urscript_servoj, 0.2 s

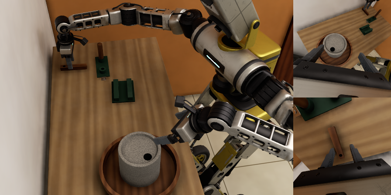R joints 67 61 -61 53 -103 90 -165, 479 -545 52, 0 0 -100, 43 90 0, 48. L joints 131 73 -109 126 -60 56 -14, 386 159 287, 31 -62 -72, -90 -44 -2, 110. Torso joints 326. Base. Camera 755 687 1091, -33 -60 -72, -88 48 0
servoj([1.1656, 1.0650, -1.0689, 0.9285, -1.8058, 1.5737, -2.8792]) # right
rq_move(144) # right
servoj([2.2809, 1.2768, -1.9085, 2.1984, -1.0514, 0.9768, -0.2432]) # left
rq_move(0) # left
set_torso([0.326])
set_base([0.000, 0.000, 0.0000])

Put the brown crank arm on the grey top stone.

servoj([1.1860, 1.0442, -1.0720, 0.8501, -1.8182, 1.5625, -2.9704]) # right
set_base([0.000, 0.000, -0.0003])
